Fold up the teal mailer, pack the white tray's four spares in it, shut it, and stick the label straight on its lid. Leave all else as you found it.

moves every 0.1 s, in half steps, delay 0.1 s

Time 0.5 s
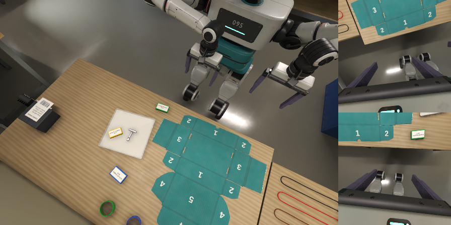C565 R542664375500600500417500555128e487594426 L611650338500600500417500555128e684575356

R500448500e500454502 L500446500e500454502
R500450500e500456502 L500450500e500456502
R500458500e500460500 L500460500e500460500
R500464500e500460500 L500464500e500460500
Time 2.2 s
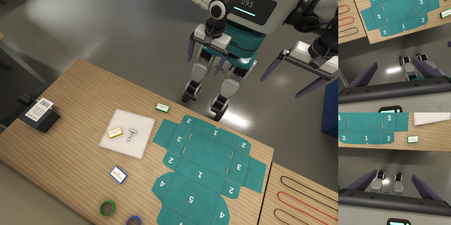C565 R542643374500600500416500554128e486571423 L611628337500600500416500554128e683553355

B550502532
B556502537
L502500500 B558502538
B555502535
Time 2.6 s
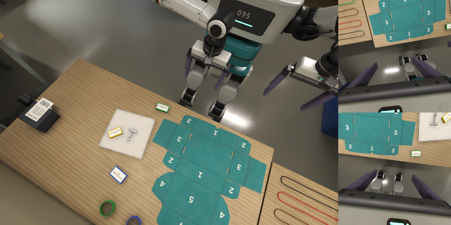C565 R538643350500600500411500546128e478571395 L611629320500600500411500546128e681553346

B547501530
R502498502 B535501523
B520500515
L500498502
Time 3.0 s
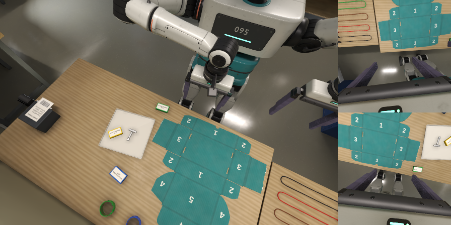C565 R537643326500600501407500538128e473571365 L612629303500600500407500538128e680553335

R500498504
L500498504
hold
hold
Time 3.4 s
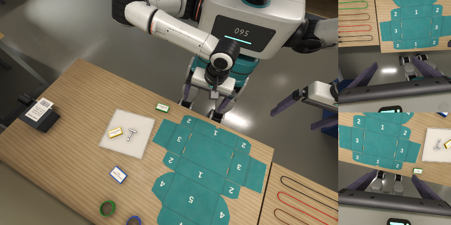C565 R537643325500600500407500537128e473571363 L613628303500600500407500537128e680553335

hold
hold
E496503
E476515
E448533
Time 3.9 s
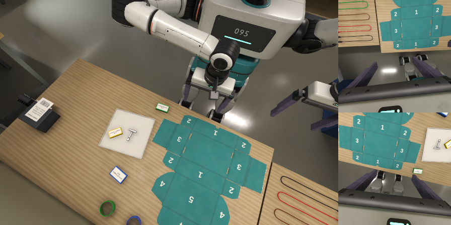C565 R537643325500600500407500537128e473571363 L613629302500600500407500537128e680553335

E423548
E418552
E435541
hold
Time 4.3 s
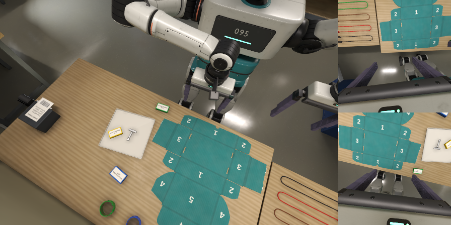C565 R537643325500600500407500537128e473571363 L613629302500600500407500537128e680553335

hold
hold
hold
hold
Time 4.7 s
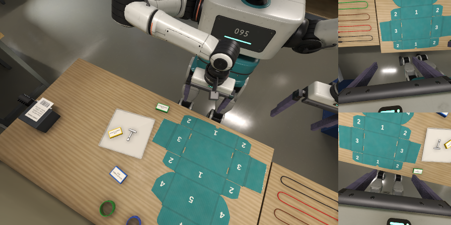C565 R537643325500600500407500537128e473571363 L613629302500600500407500537128e680553335

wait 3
L496502501501496502500
L491502506505490507500
L487504510507486512500
L481504512510480515500e513510506
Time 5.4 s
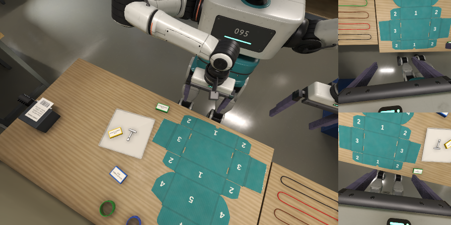C565 R537643325500600500407500537128e473571363 L611629303496600502405496532128e680553335

L474504517514472520500e514508507
L468502517518464523500e520514507
L460498518522458528500e523522508
L454492518525452531500e525526509
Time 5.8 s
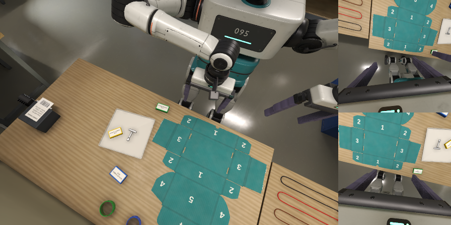C565 R537643325500600500407500537128e473571363 L605630307479597511403478508128e684556336

L448484514531446535500e528530510
L444476509538442537500e530532510
L441468502546438540500e529538508
L439458494555434541500e532544509
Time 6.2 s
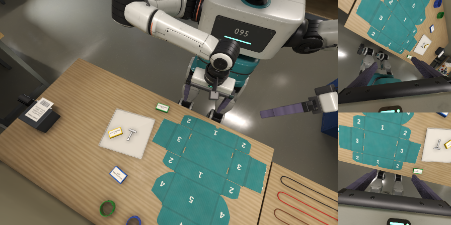C565 R537643325500600500407500537128e473571363 L593625309448583519419458459128e689562338

L443448482564430541500e532548509
L448438467572428545500e530552510
L456436453580428546500
L467436438591430546500
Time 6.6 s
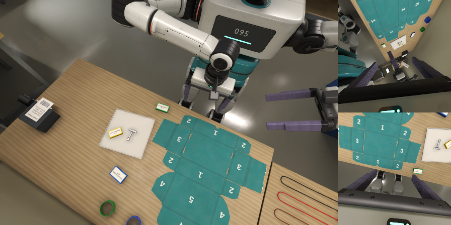C565 R537643325500600500407500537128e473571363 L581613304415550516469475408128e696572340

L482442421601432548500
L496454407610434551500
L506474401618440552500
L514500395626446553500
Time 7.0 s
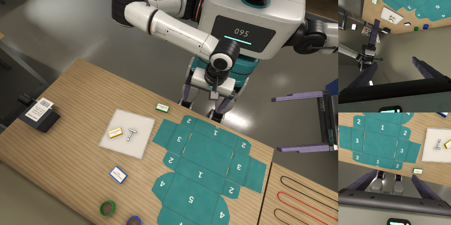C565 R537643325500600500407500537128e473571363 L578602286401511491514551415128e701586341

L519530396634452555500
L518564405638456555500e499586492
L511594420642460554500
L497618443644466553500
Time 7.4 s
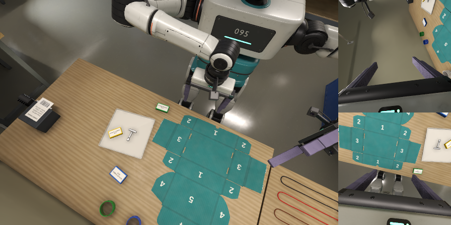C565 R537643325500600500407500537128e473571363 L582611264409498458495600506128e702603340

L482642471647470550500
L465654499646472543500
L449654524645474535500e462568470
L439644546641476526500e451558459
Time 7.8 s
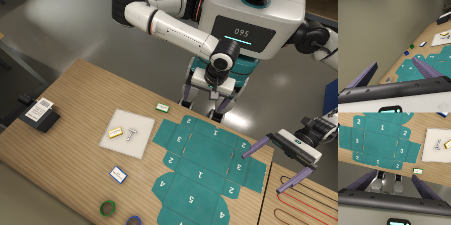C565 R537643325500600500407500537128e473571363 L576643260417523449457532584128e696620336

L433618554628476514500e446544450
L439584548606480501500e439530444
L452550536583484493500e441512444
L462526528568488486500e443498443
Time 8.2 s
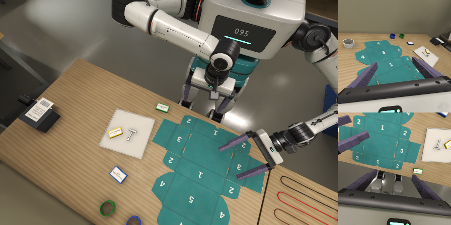C565 R537643325500600500407500537128e473571363 L562666271421554471443454568128e684630325

L470512523555490482500e444486445
L479504523545492478500e445478449
L492500523536494473500e449468452
L503500518529496469500e455462458
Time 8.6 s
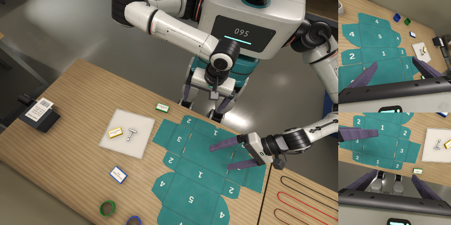C565 R537643325500600500407500537128e473571363 L556668276432573491431441541128e672628313

L516498513520498469500e460460464
L528498506513502467500e469454469
L540498499506504467500e475450475
L548498492502506467500e482450481
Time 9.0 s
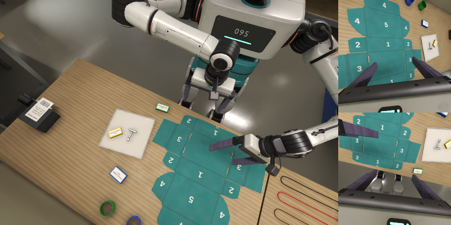C565 R537643325500600500407500537128e473571363 L561668278452588501417455533128e663619305

L555496487500506468500e485450484
L558494483499506470500e489458489
L558490483497506471500e491462493
L555488482496504474500e493458494
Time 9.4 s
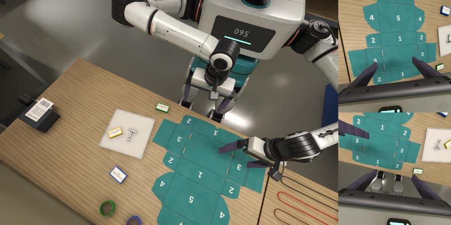C565 R537643325500600500407500537128e473571363 L573667275474597503410475537128e660608302

L551488482497504477500e499460496
L549488483498502479500e499470498
Re502496499 L542486488498502484500e498474501
L537486490499502486500e500478500
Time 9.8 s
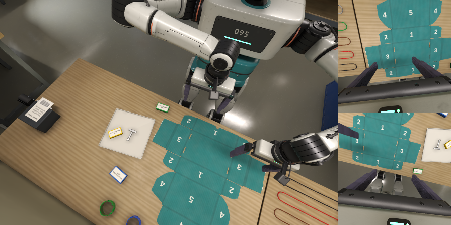C565 R537643325500600500407500537128e473571363 L584664272491600501409491540128e659600301

L530490490499500487500e498480501
L520492492499500492500
L514494497500500494500
L507494497
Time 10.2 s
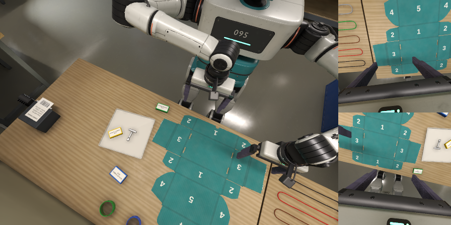C565 R537643325500600500407500537128e473572363 L590662270499600500408499540128e659596301

hold
hold
hold
hold
R509530501513540478473 L500504500501500502473
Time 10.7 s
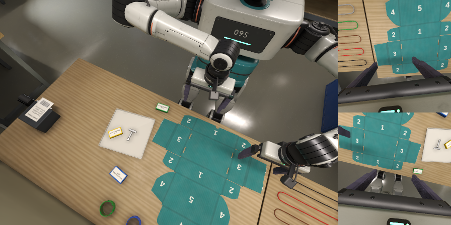C565 R537643325500600500407500537128e473572363 L591662270500600500408500540128e659596301

R519556499524578456460 L497510497501500504460
R523556493530588451460 L493512494504500505460
R532540487531586453460e456558526 L493510494504500505460
R541526477535586454500 L497510493501500504460
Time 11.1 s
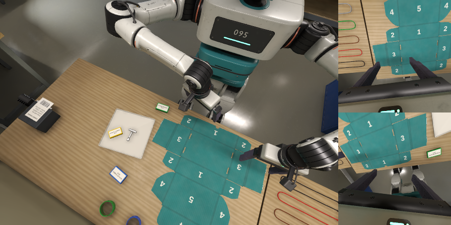C565 R542653324532594509442512581118e465583366 L590664269497600502408496540097e660597301

R542514466539586452460 L494512491501498504460
R535502452540584454460 L492512490501498504465
R528492441540580454460 L494510490501500502464
R523484428542578453460 L496510489501500502500
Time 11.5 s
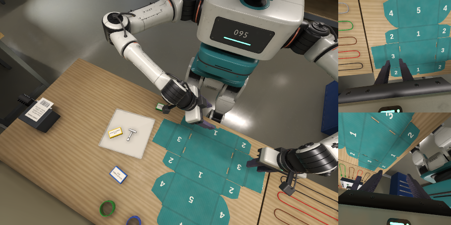C565 R550655315567574502505493600081e458595371 L589666267494600503408493539023e659598301

R514480417541578451460e489538515 L493514488501500502487
R500476403543578451460 L493514488
R485474392544578448460 L493514488
R472474386544578448460 L492514486499500503500
